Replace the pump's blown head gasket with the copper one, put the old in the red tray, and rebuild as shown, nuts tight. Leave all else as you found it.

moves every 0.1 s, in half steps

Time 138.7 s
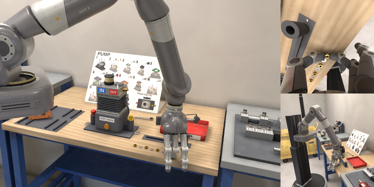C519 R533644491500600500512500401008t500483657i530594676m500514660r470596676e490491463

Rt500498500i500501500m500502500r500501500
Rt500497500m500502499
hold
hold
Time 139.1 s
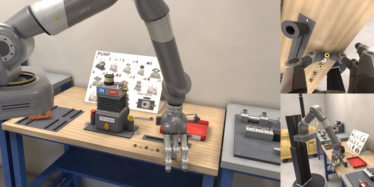C519 R533644491500600500512500401013t500480657i530596676m500517659r470597676e490491463

Ri500508496m500501500r500508496
R500496500i500517491r500515491
R497482500500498500500t500500501i500517490m500502501r500515491
R492468503500492500500i500515489r500513491
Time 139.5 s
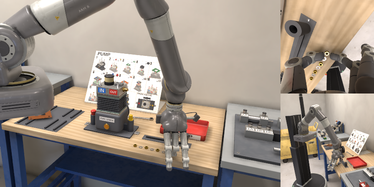C519 R533642492500600500514500401015t500479657i530612667m500518660r470613667e490490462

R478458512500470500500i500512491r500511492
R464454521500450500500i500510492r500505495
R457452526500440500500i500506495r500505496e474462484
R454452526500438500500i500502498r500505496e475464483
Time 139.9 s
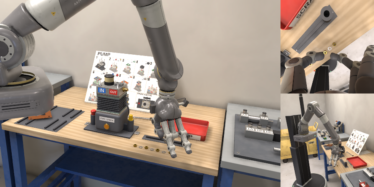C519 R525631496501600500550500413016t500479658i530621660m500518660r470618663e484481460

R454452526499438501500i500504496e474464487
R456454527499438501500r500505496
R454456526500438503500r500504496
R454454526501438501500i500503497r500503497
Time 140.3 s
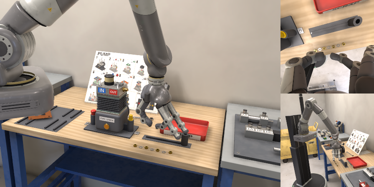C519 R515621502501600500585500447016t500479658i530621660m500518660r470622660e478473458

R456452525500440500500r500503497
R454452526499440501500r500504496
R457454526499438501500i500503497e477478481
R457454526500438503500
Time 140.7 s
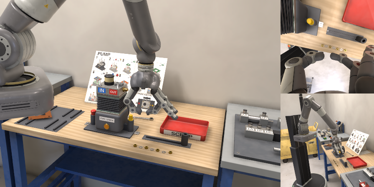C519 R505610508501600500600499493016t500479658i530620661m500518660r470622660e471466455

R456454525500440503500r500503497
R454454526500440500500i500503497
R454454526500438500500
R456454525500438503500i500503497r500503497
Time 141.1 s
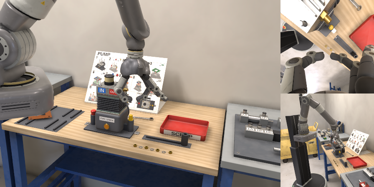C519 R495600514501600500591499540016t500479658i530619662m500518660r470621661e464460453

R456454525500438503500i500503497e479486484
R454454526499438501500i500503497e481486485
R456454527500438500500i500503497r500503497
R456454527500438500500
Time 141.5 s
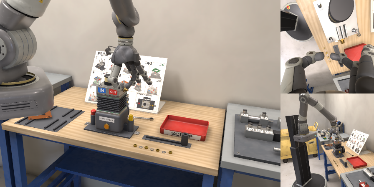C519 R485589520501600501562499579016t500480658i530616665m500518660r470619662e458456450

R456454525499440501500i500505496r500503497
R456454525499440501500i500506495r500503497
R457454526499438501500i500506495r500503497e488494486
R456454525499438501500i500505496r500503497e494498486
